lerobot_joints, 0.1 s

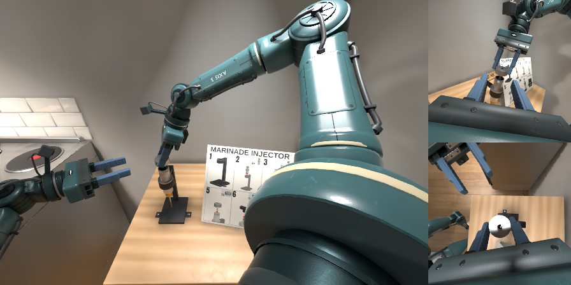R joints -29 135 16 107 -36 41 -42, 475 -261 1048, 25 37 -89, 83 -56 0, 42. L joints 55 -1 -42 62 -68 67 -70, 507 -161 1060, -21 -97 -9, -98 22 0, 51. Torso joints 402. Base. Head -49 32. Camera 88 -68 1352, 56 -64 -52, -75 -66 0
{"right_j1.pos": -28.6, "right_j2.pos": 134.7, "right_j3.pos": 15.9, "right_j4.pos": 107.5, "right_j5.pos": -35.7, "right_j6.pos": 40.8, "right_j7.pos": -42.0, "right_grip.pos": 39, "left_j1.pos": 55.4, "left_j2.pos": -0.5, "left_j3.pos": -41.8, "left_j4.pos": 61.6, "left_j5.pos": -68.3, "left_j6.pos": 67.2, "left_j7.pos": -70.1, "left_grip.pos": 46, "t1.pos": 401.7, "forward.pos": 0.0, "left.pos": 0.0, "turn_left.pos": 0.0, "pan.pos": -49.0, "tilt.pos": 31.6}

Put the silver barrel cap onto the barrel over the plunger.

{"right_j1.pos": -29.3, "right_j2.pos": 134.6, "right_j3.pos": 15.7, "right_j4.pos": 107.7, "right_j5.pos": -36.0, "right_j6.pos": 39.9, "right_j7.pos": -42.1, "right_grip.pos": 30, "left_j1.pos": 55.4, "left_j2.pos": -0.5, "left_j3.pos": -41.8, "left_j4.pos": 61.6, "left_j5.pos": -68.3, "left_j6.pos": 67.2, "left_j7.pos": -70.1, "left_grip.pos": 46, "t1.pos": 401.7, "forward.pos": 0.0, "left.pos": 0.0, "turn_left.pos": 0.0, "pan.pos": -48.9, "tilt.pos": 31.6}
